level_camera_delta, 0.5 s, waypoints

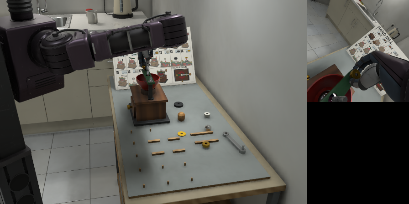R -37 447 1188, 1 100 -1, -45 2 90, 21, tips 13 22 104, 20 55 105, 5 56 106, -8 34 55, -18 33 50. Base. Camera 656, 0 46 89, 100 0 0

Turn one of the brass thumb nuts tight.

R500500500501599500485t501516495i498491497m500488495r500500496l500500496 B500500500
